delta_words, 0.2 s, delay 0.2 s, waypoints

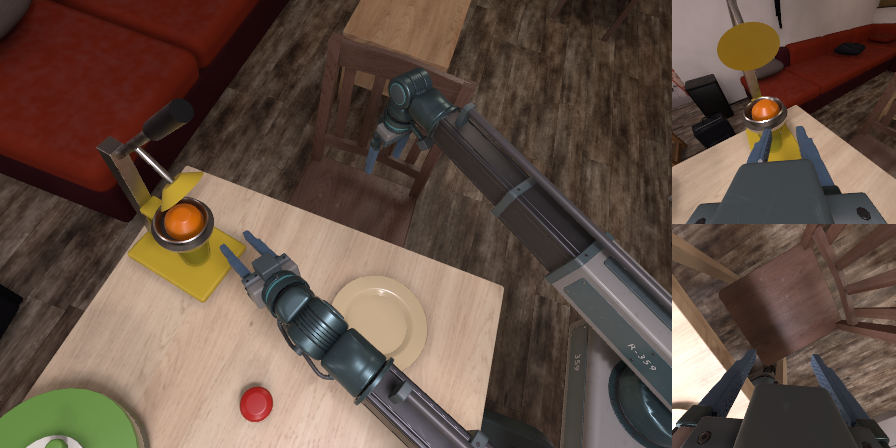R 213 805 613, 0 100 0, 81 0 59, 80. L -92 669 306, -57 43 70, 78 1 62, 35. Camera 1648, 11 88 47, 99 -12 0

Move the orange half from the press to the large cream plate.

R down 1 tipaway 0 L right 0 tipaway 0 close 3
